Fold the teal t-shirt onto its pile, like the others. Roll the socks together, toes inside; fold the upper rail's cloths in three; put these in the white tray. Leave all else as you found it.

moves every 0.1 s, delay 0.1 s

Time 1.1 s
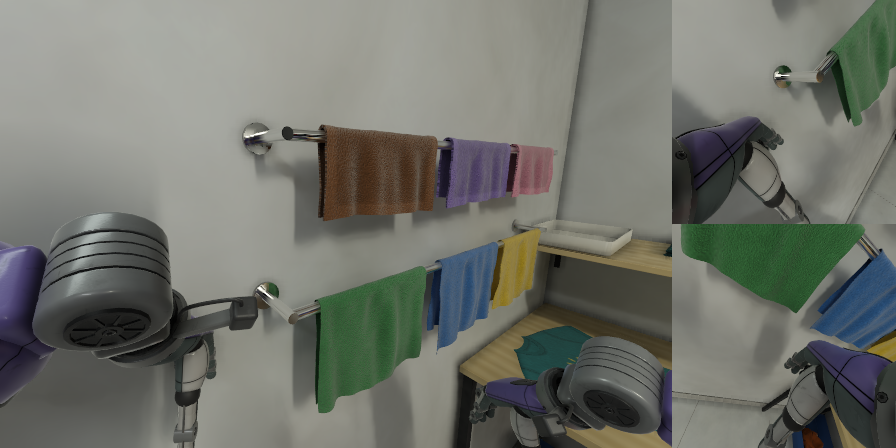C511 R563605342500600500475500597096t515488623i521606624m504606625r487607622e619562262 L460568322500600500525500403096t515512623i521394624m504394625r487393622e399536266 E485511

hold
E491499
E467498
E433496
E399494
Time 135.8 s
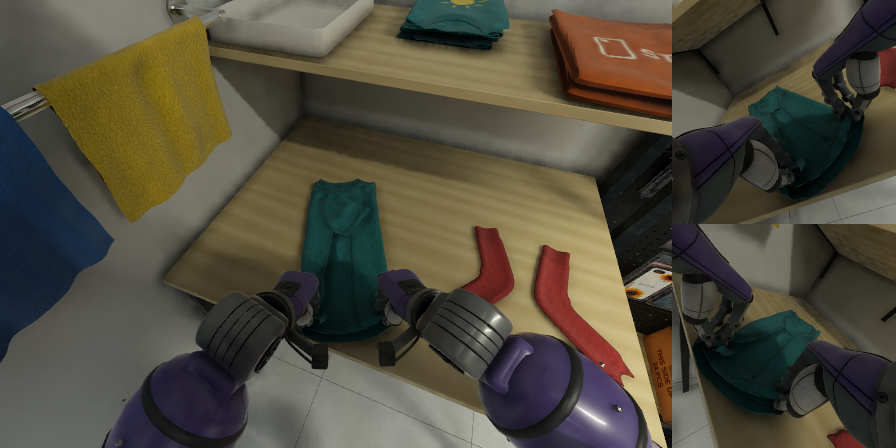C550 R522625304493600502480497598001t514536625i520551626m504554625r488547621e589596235 L488625303508600502479503402000t516461624i522447626m505447624r487453621e435606225 E500550

R500481512502499501500 L500480513503500499500
R500482514503499501500 L500482514503500499500
R500483515504500501500e501496514 L499484515503500499500
R500484516504500501500 L500485517504500499500
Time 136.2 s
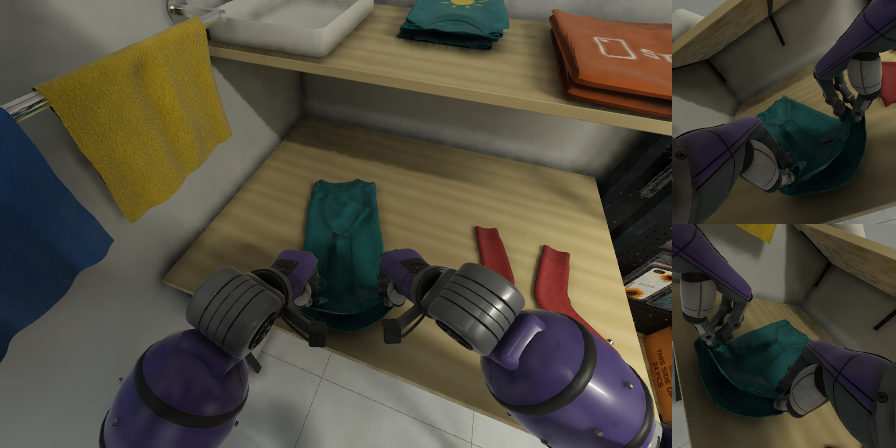C550 R522617309491599505479493597001t515537625i520551626m504554625r488547621e589595240 L488617308509599505479507402000t516461624i522447626m505447624r487453621e437606231 E500550

R500486517503500501500 L500485517504500499500
R500487518504500502500 L500486518504499499500
R500488519504499502500 L499488519504499499500
R501489520504499501500 L499489519504500499500
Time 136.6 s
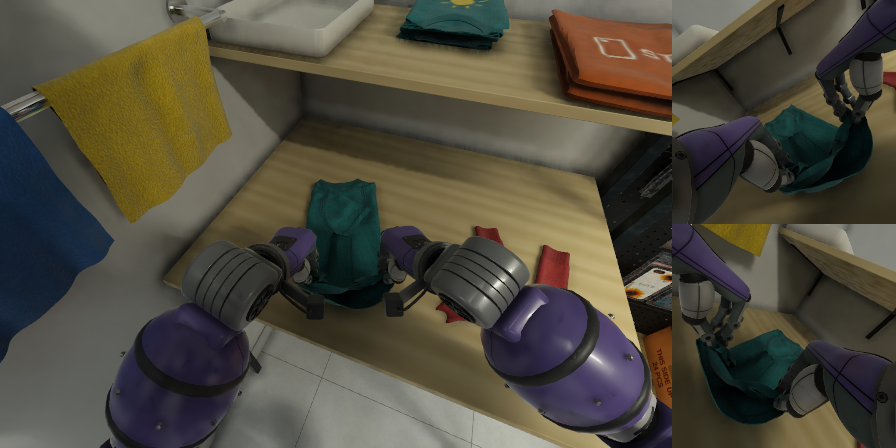C550 R521610316489599511479487597001t515537625i520552626m504554626r488547621e588594246 L488610316510599511480513403000t516461624i522447626m505447624r487453621e438606238 E500550

R501489520504500501500 L499490519505500499500
R500491516504500501500 L500491516504500499500
R500494511503500501500 L500494511503500499500
R500497505 L500496506
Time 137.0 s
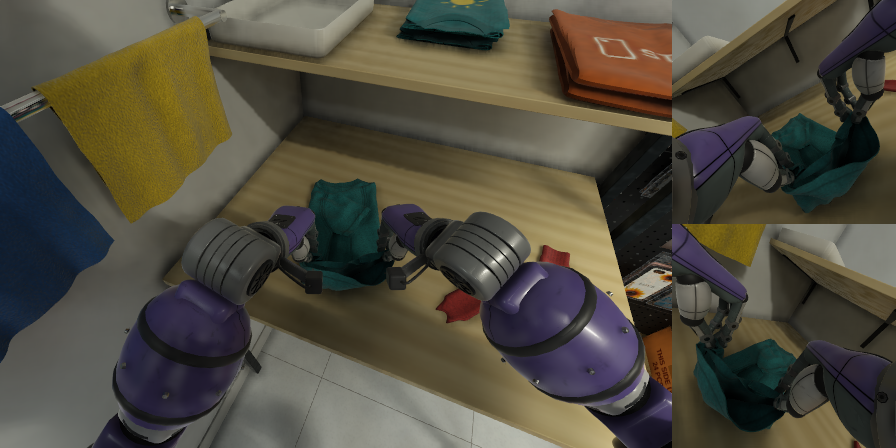C550 R521606324488598516479482596001t515537625i520552626m504554626r488547621e587593250 L488606324511598517480519404000t516461624i522447626m505447624r487453621e439605243 E500550

R500499502
hold
hold
hold
R501499506502500501500 L500499506501499500500
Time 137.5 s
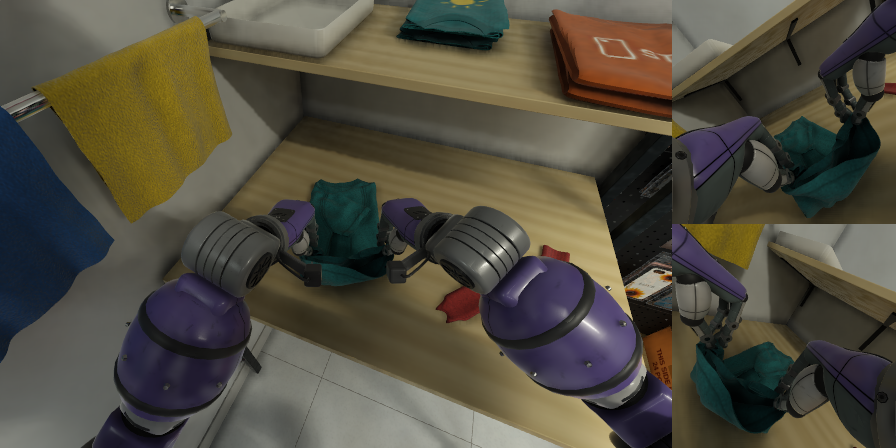C550 R521605326487598517479480596001t515537625i520552626m504554626r488547621e587593251 L488605325512598518480520404000t516461624i522447626m505447624r487453621e439605244 E500550

R501497512503500501500 L499497513503499500500
R502494520504499501500 L498494521504500499500
R501491526506499502500 L498492526506500498500
R502493529506499502500 L498492529506500498500
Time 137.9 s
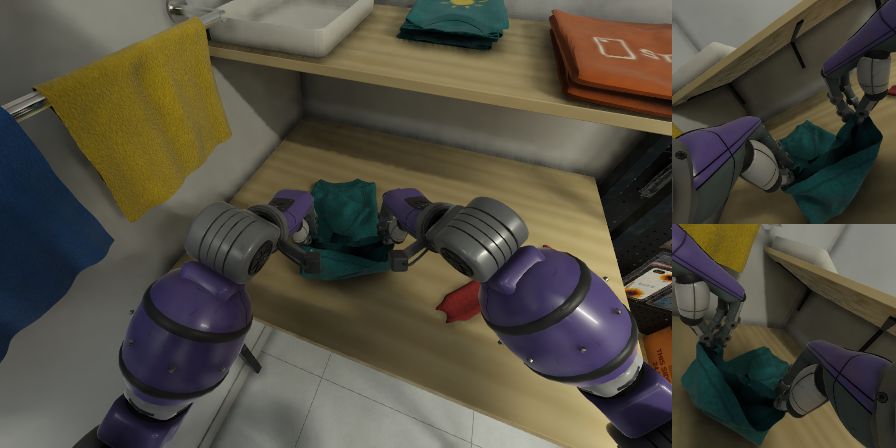C550 R522603332486597522478476595001t515537625i520552626m504554626r488547621e587592253 L487603332513597522481525405000t516461624i522447626m505447624r487453621e439604247 E500550

R502494530506499502500 L498493529507500498500e492493517
R502495530507500502500 L498495529507499498500e491493516
R501496530507500502500 L497496530507499499500
R501497530505499502500 L499497531505500499500e498493516
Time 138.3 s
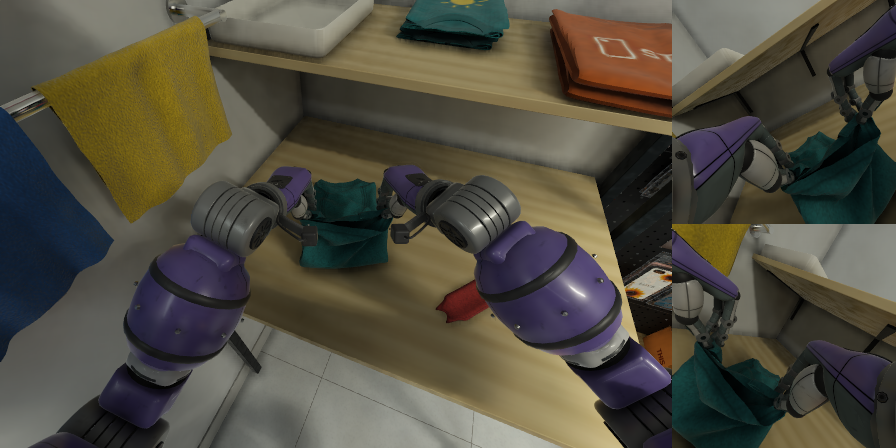C550 R522600345483594530478466592001t515537625i521552626m504554626r488547621e585591257 L486600344515594531483534408000t516461624i522447626m505447624r487453621e437602253 E500550

R501498531 L499499531503500499500e497490519
R501500531501499501500 L499501530e500490520
R500502531 L499501530e504491520
R500503531 L500502531e506491520
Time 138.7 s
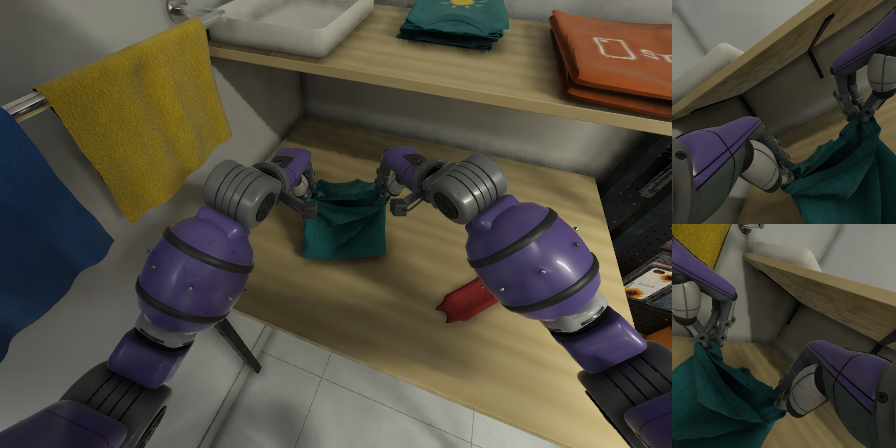C550 R523600358481592533478463590001t515537625i521552626m504554626r488547621e583589264 L486600358516593535483537409000t516461624i522447626m505447624r487453621e437598261 E500550

R500504531500500501500 L500504531501499499500e500487521
R501506530500499501500 L500506530e496485521
R500507530 L499507530e499486521
R500509529 L500509530
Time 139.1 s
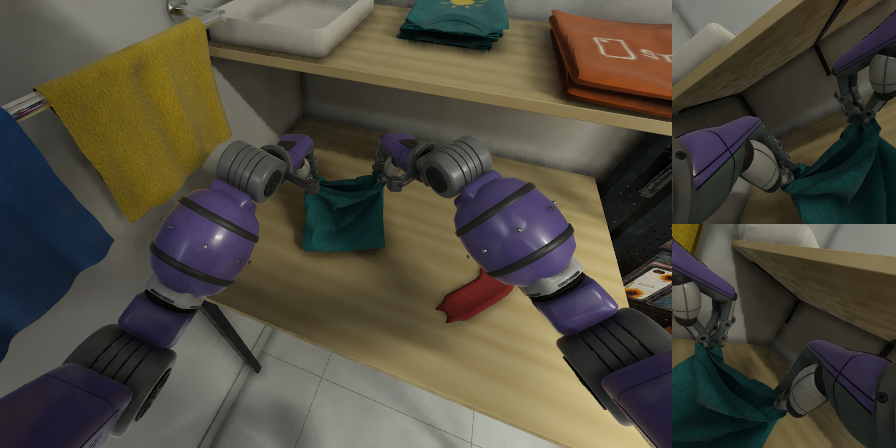C550 R523602371479592532477463590001t515537625i521552626m504554626r488547621e578586272 L486602371516592535484538409000t516461624i522447626m505447625r487453621e437593270 E500550

R500511529501500501500 L500510529e504486519
R501513528 L500512528e501483519
R500514527500499501500 L499514527500499500500e504485517
R500516526 L499517526
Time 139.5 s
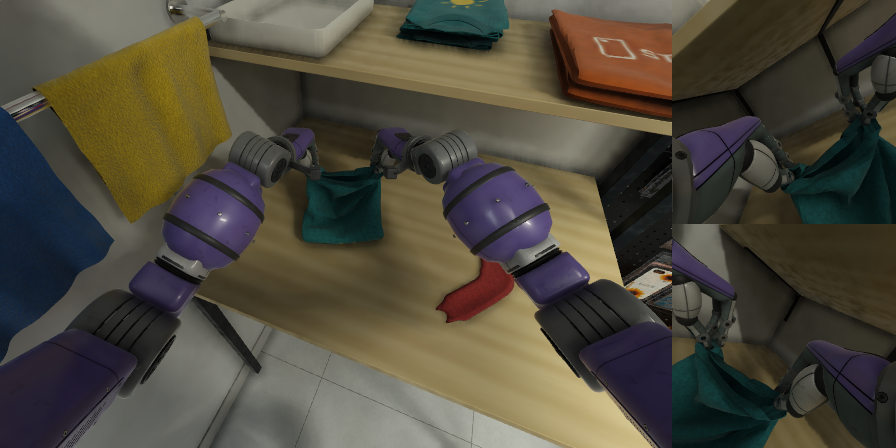C550 R523607384478592533477463590001t515537625i521552626m504554626r488547621e573582279 L486607383516592535484538409000t516461624i522447626m505447625r487453621e438587278 E500550

R501519524 L500519524
R500522522 L500521522
R500524520 L500524519500500499500
R500527516500499500500 L500527515
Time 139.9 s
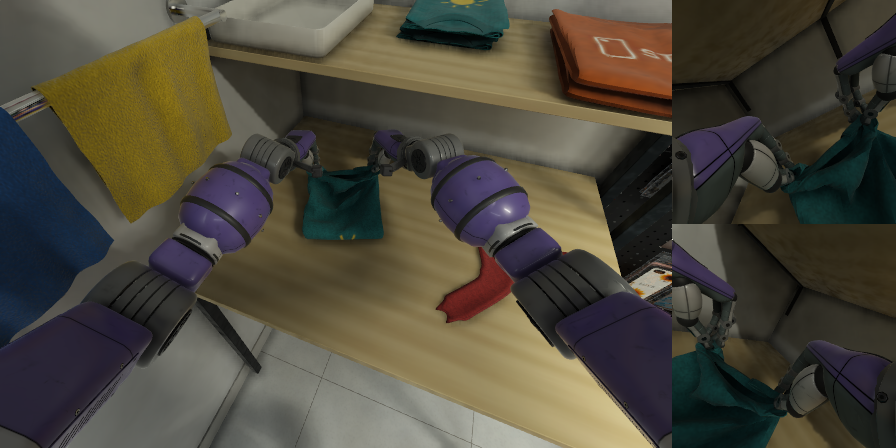C550 R522615393478592532477463590001t515537625i521552626m504554626r488547621e566577286 L486615393516592535484537408000t516461624i522447626m505447625r487453621e443582284 E500550

R500528511 L500528511
R501524507 L500524507
R501517504 L499517505
R501509502 L500508502
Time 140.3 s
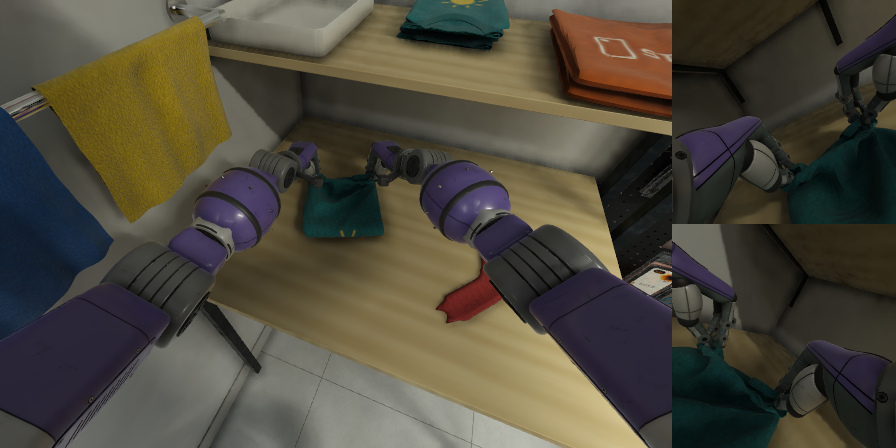C550 R523625398477592532476463590001t515537625i521552626m504554626r488547621e558573291 L485625397517592535485537408000t516461624i522447626m505447625r487453621e449577288 E500550

L500503501
hold
L500500500
hold
hold
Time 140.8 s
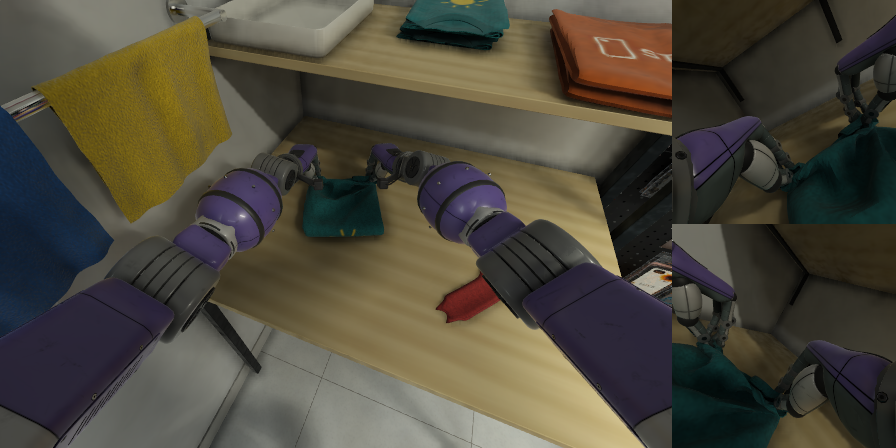C550 R523627398477592532476463590001t515537625i521552626m504554626r488547621e555572292 L486627397517592535485537408000t516461624i522447626m505447625r487453621e451576289 E500550

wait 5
R500501500t504529486i499483492m501492495r500502501 L500501500t503472487i497519492m500505497r500498501
R500502500t502513494i500498498m500501498r499511501 L500502500t501488495i498503498m499497499r500492501
R499502501t501494499i500507498m500511499r500515501 L500502501t500508499i499490499m499488500r499480502
Rt500486500i501515500m500512499r500516500 Lt500515500i500484499m500485501r500485500
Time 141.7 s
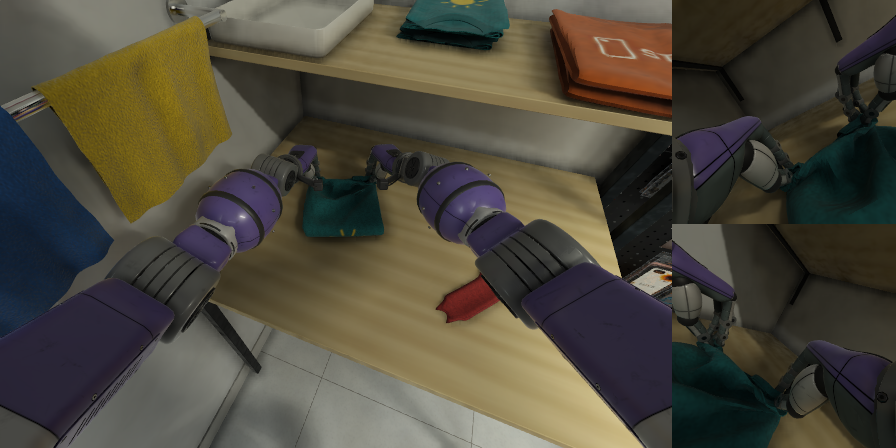C550 R523627398477592532476463590002t515539624i520555626m504557625r487553622e555572292 L485627397517592535485537408000t515460624i521445627m504444624r487448622e451576289 E500550

R500501502501500500500t500483501i500516499m500513500 L501501501501500500500t500518501i500485499m500487501r501491499
R501501502502500501500t500489501i500511500m500506501r500508499 L500501501502499500500t500511501m500494501r501494499
R500500502503500501500t500497501i500503500r500505499 L500500502503499499500i500498500
R500499502504500501500 L500499503504500499500r500496500
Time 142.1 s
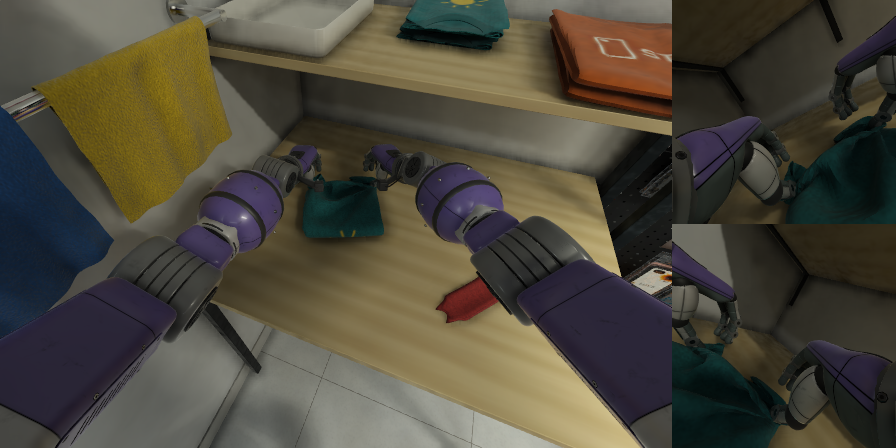C550 R523628399476591534476461589031t515524624i521570625m504570625r487568621e554571292 L485627398517591537486540409031t515476624i521430625m504430625r488432622e452576289 E500550

R500499504505500501500r500502500 L500499504505500499500
R500499504505500501500 L500499504505500499500
R500497504505500502500 L500498504505500499500
R501497504504500501500 L499497504505500500500t500499500
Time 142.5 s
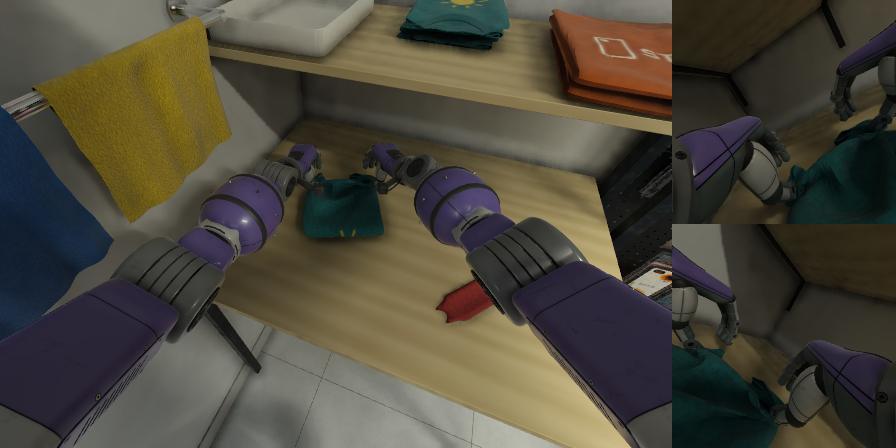C550 R523627401475588540477455586030t515524625i521569625m504569626r487570621e552571292 L486627400518589543486545412031t515477624i521431625m504430626r488430622e452576289 E500550

R501496504504501501500 L500495504504500500500
R500493504 L500493503503500499500
R500490502 L500489503
R500485501 L500486501500500500500
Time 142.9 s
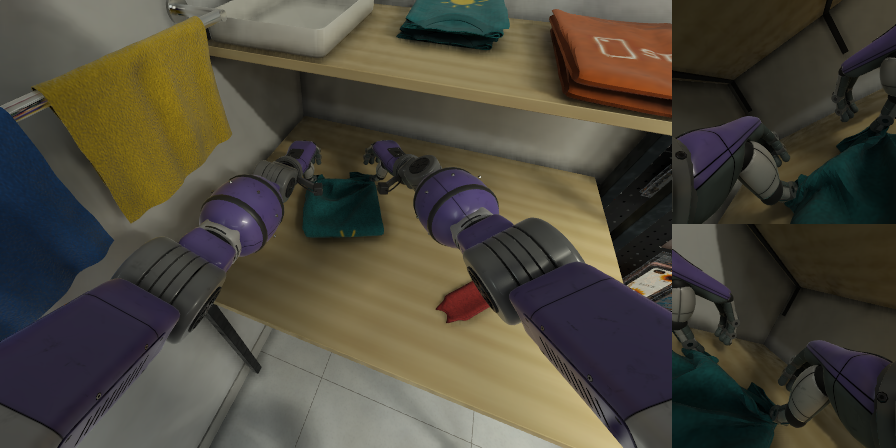C550 R523624403474586544478451584030t515524625i521569625m504569626r487570621e552572292 L485624402519586548486550415031t515476624i521431625m504430626r488430622e452576289 E500550

R499484497499499500500 L500483498498500501500
R499483494497499500500 L500483494497500501500
R500487495497500499500e517502496 L500488494
R501493497e509500498 L500494497499500500500
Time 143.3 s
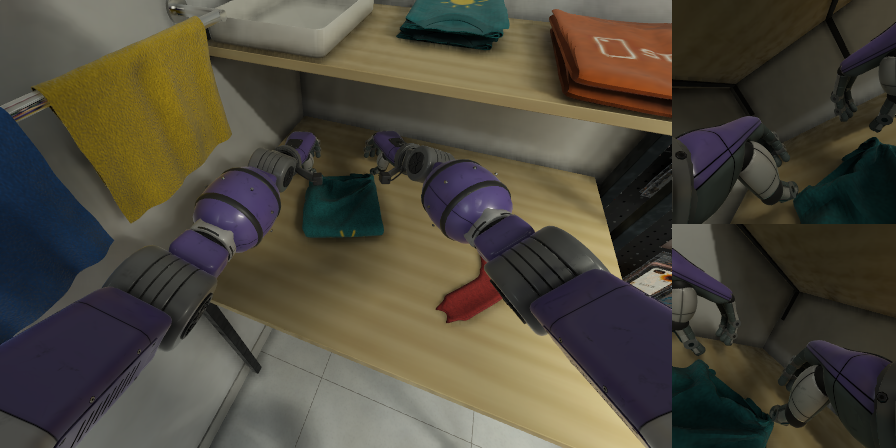C550 R523618401474587542477453585030t515524625i521569625m504569626r487570621e558573291 L486618400518587545486548413031t515476624i521431625m504430626r488430622e450578288 E500550

Re503499499 L499499500499500500500
hold
L500501500
hold
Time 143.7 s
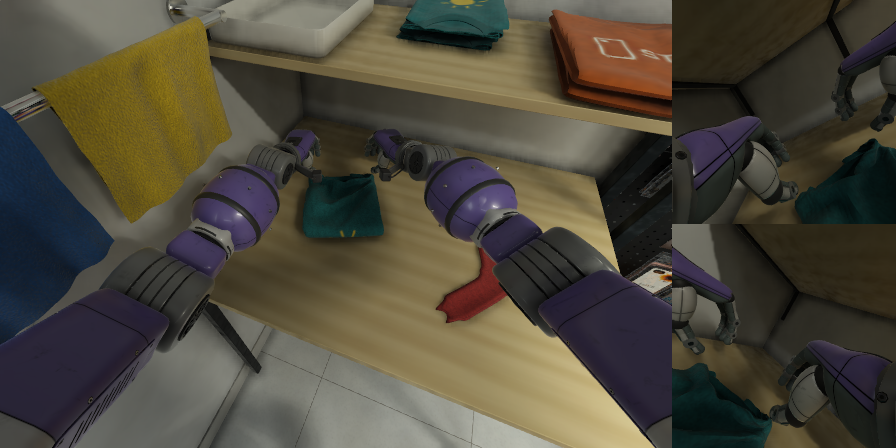C550 R523617401475588541477453585030t515524625i521569625m504569626r487570621e560573290 L485617400518588544486547413031t515476624i521431625m504430626r488430622e449579287 E500550

Lt500501500i500499500r500499500
R499499495498500500500t500495500i500505500m500505500r500505500 L501499495498500500500t500506500i500493500m500494500r500493500
R498498487496501499500t500493500i500507500m500507500r500507500 L502498486496500501500t500507500
R498496476493501497500 L503496475492501502500m500495500
R498494466489502495500 L504494465489501503500
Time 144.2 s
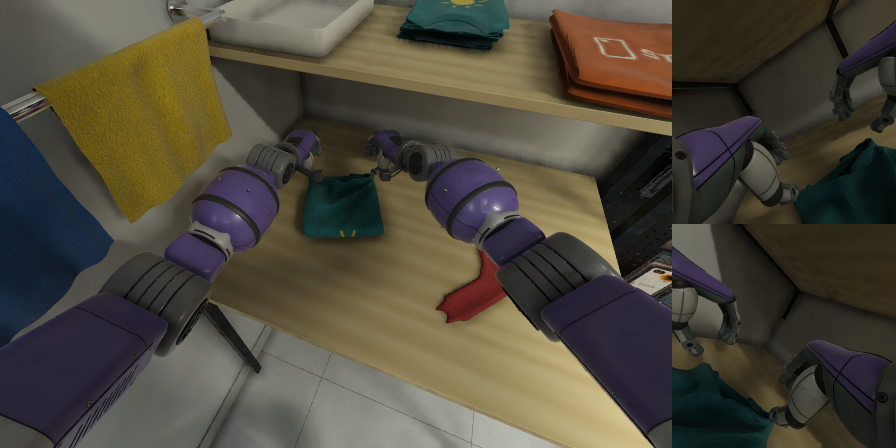C550 R522617398475589539477456587038t515520625i521574625m504574626r487574621e562575288 L486617397517589542486544412040t515480624i521425625m504426626r488425622e448580286 E500550

R498493461487502495500 L505493460487501503500e482511487
R498493459487502495500 L506494457485502503500e477505492
R498494459486502494500 L505494458485502503500e480502495
R497496459486502494500 L505496458485502503500e487503494
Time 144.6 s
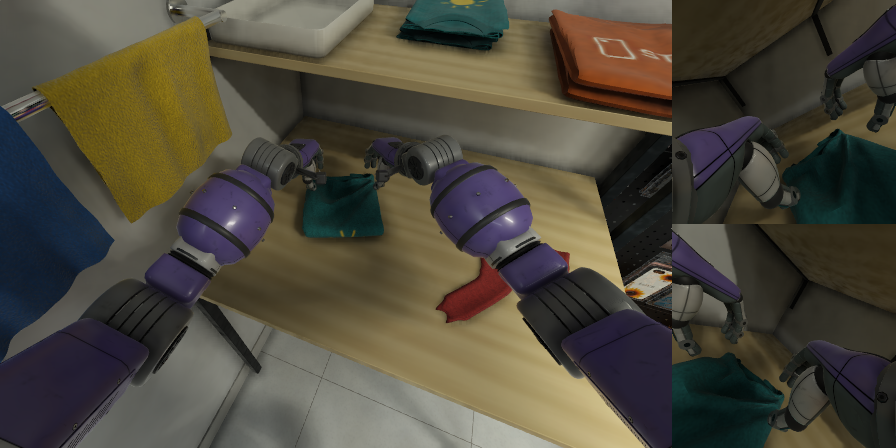C550 R522614382483595524477472593044t515517625i521576625m504576626r487577621e569582281 L488614381514596526483528406044t515483624i521424625m504424626r488423622e441585281 E500550

R498498459487501495500 L504498458486501504500e491504493
R498502458487501496500 L503502457487501504500
R498504462489501497500 L502503462489501503500
R498504470491500497500 L501504471492502502500
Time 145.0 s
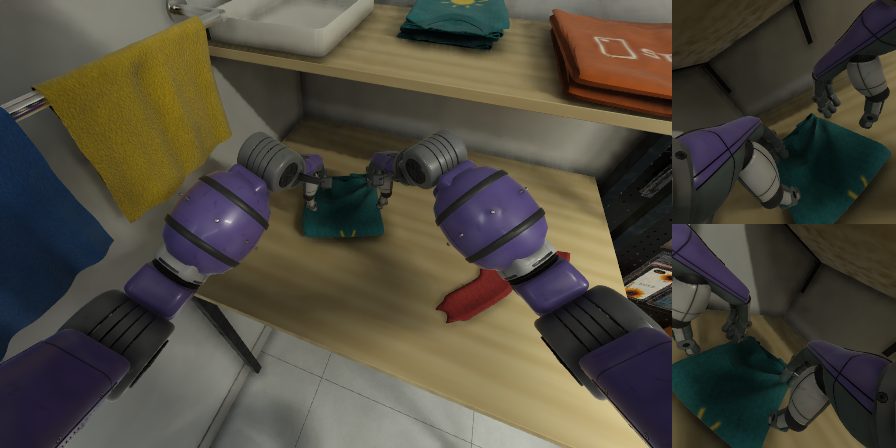C550 R521613362491599505479493598044t515517625i521576625m504576626r487577621e574584276 L489614360509599505480507402044t515483624i521424625m504424626r488423622e435588276 E500550

R499503482494500498500 L500503483495501502500
R499502493 L500501493
hold
hold
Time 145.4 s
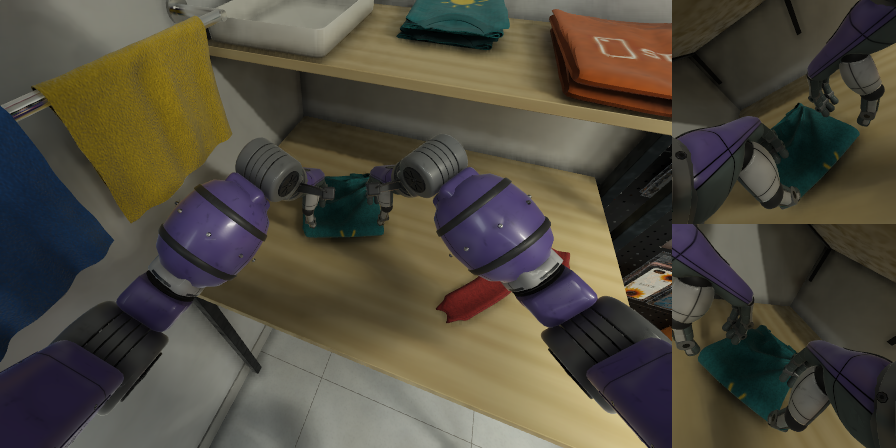C550 R521614356493600499480500598044t515517625i521576625m504576626r487577621e575585275 L489614354507600499479501402044t515483624i521424625m504424626r488423622e435589275 E500550

R500501500t500503500i500499500m500499500 L500502500t500499500i500501500m500501500r500501500
R500509499500499501500t500505500r500497500 L499509500t500497500r500503500
R499517499501498501500t500510498i500496499m500497499 L498517501501499499500t501487498i500507499m500504499
R499521499502498501500t500502500i500499500m500499500r500497500 L497521501501498498500t500498500i500501500m500501500
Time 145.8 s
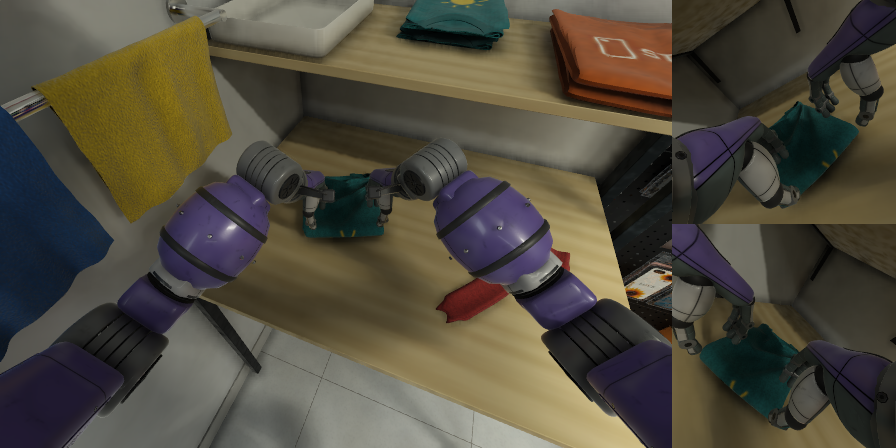C550 R521617355493600499479500598040t515521625i521576625m504576626r487575621e575585274 L489617354507600499479500402041t515481624i521425625m504425626r488425622e435589275 E500550

R499520499502498501500t500498500i500498500m500498500 L497521501502498498500t500490498i500507499m500504499
R500519499 L498519501t499504501i500499500m500501500
R500516500501499501500t500498500 L499516501501499500500
R499514500 L499514501501499500500
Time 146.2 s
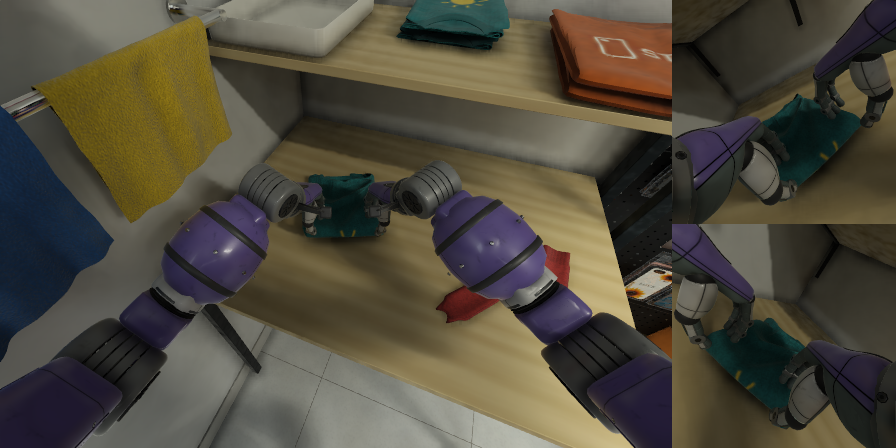C550 R521625355492600500477498597037t515521624i521573625m504573625r487573621e575588271 L488625354509600501481503402032t515475624i521429625m504428625r488426622e434592271 E500550

R500510501 L499510501m500499500
R500508501e501499500 L500508501
R500508501 L500508501
R501509502 L501509501
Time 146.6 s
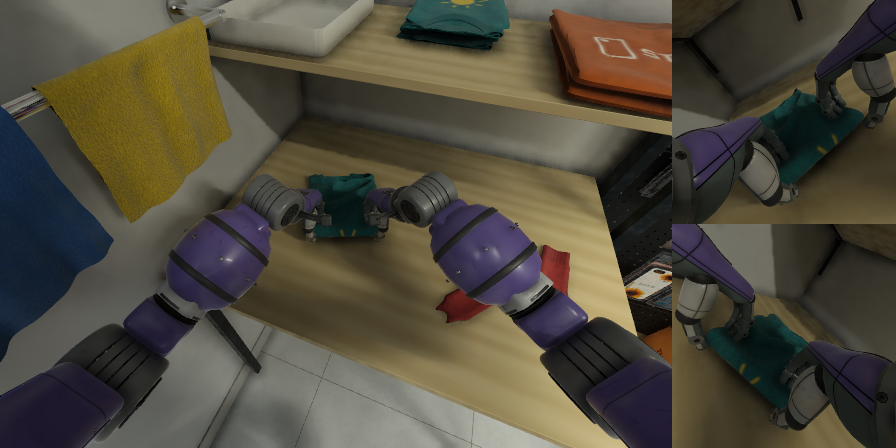C550 R521629355491600501476497597037t515521624i521573625m504573625r487573621e575589270 L488629355509600502482504402036t515479624i521427625m504427625r488426622e435593270 E500550

R500508502 L501508501
R500505501 L500506501
Lm500499501
Li500500501
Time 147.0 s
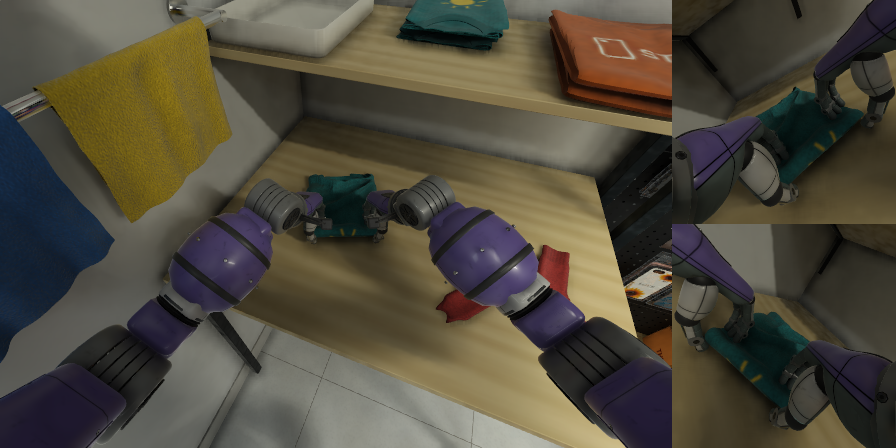C550 R521631356491600502476496597036t515521624i521572625m504572625r487573621e574589271 L488632356509600503482504402036t515479624i521428625m504428624r488426622e436593270 E500550

hold
Rt500503500i500499501m500499501r500498500 Lt500497500i500501500m500501501r500503500
Rt500505500i500496501m500496501r500495500 Lt500495500i500506500m500503501r500505500
Rt500505500i500496500 Lm500504501r500505500
Rt500505500i500493500m500496501r500495500 Lt500495500i500505500m500504501r500505500
Rt500504500i500493500m500495500r500495500 Lt500496500i500506500m500504500r500506500
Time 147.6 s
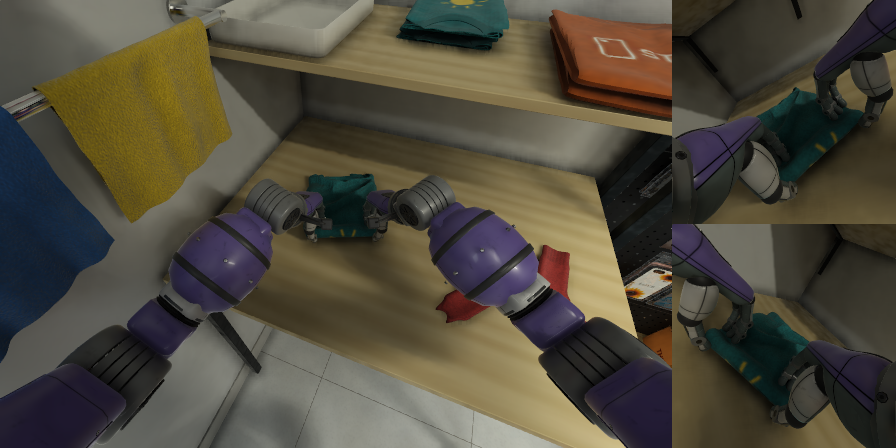C550 R521631356491600502476496597029t515525624i521569626m504569625r487569621e574589270 L488631356509600503482505402029t515475624i521432626m504431625r488431622e436593270 E500550

Rt500504500m500495500r500495500 Lt500496500i500506500m500505500r500506500
Rt500505500i500492499m500495500r500495500 Lt500496500i500506500m500505500r500506500
Ri500492499m500495500r500495500 Lt500496500i500507499r500506500
Rt500505500i500493499m500495500r500495500 Lt500495500i500507500m500504501r500506500
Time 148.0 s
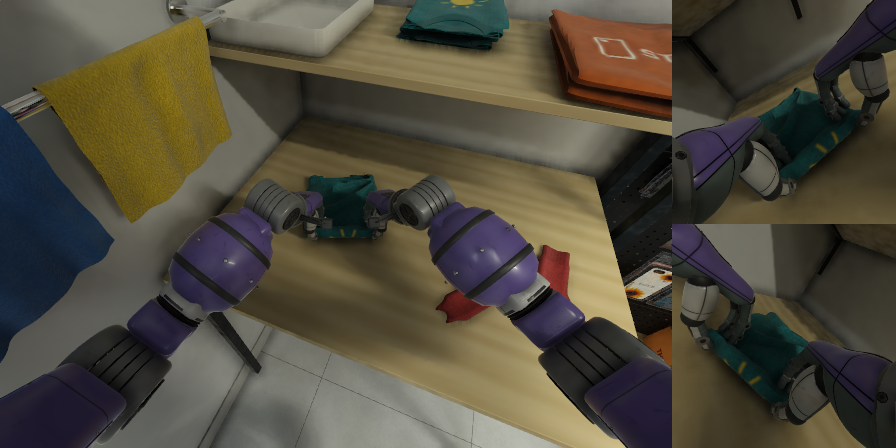C550 R521631357491600502476496597019t515529625i521563626m504564625r487563621e574589270 L488631356509600503482505402019t515471625i521437626m504436625r488437622e436593270 E500550

Rt500505500i500494500m500495500r500495500 Lt500495500i500507500m500504501r500506500
Rt500505500i500494500m500496501r500495500 Lt500495499i500507499m500504500r500506499
Rt499506499i500493499m500496500r500495500 Lt500494500i500509499m500505500r500506499
Rt499507500i500492499m500495500r500495500 Lt500493500i500509499m500505500r500506500
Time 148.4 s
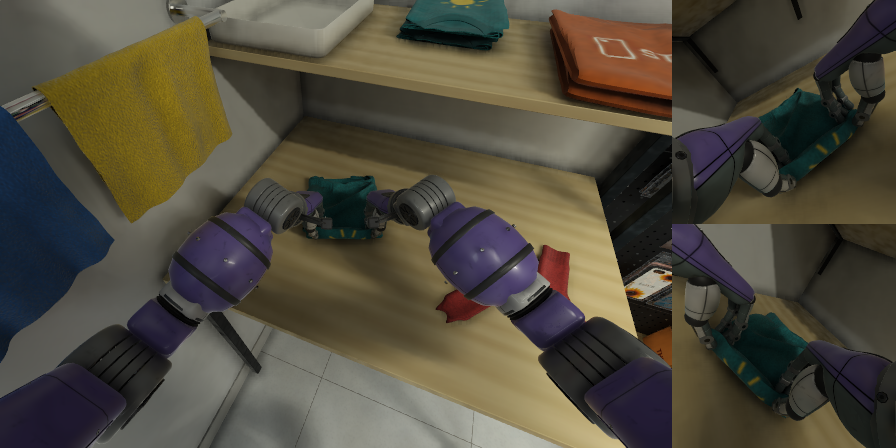C550 R521631357491600502476496597009t516534625i521557626m504559625r487557622e574589270 L488631356509600503482505402011t515467625i521443626m504440626r488444622e436593270 E500550

Rt499507499i500492498m500494499r500495500 Lt500497499i500509498m500501500r500505500
Rt500508497i499494498m500498499r500495500 Lt500489497i499509497m500503499r500505500
Rt501522492i498486495m500493497r500495500 Lt501476491i498515494m500507497
Rt503533486i498481492m500490496 Lt503465486i497521491m500510496
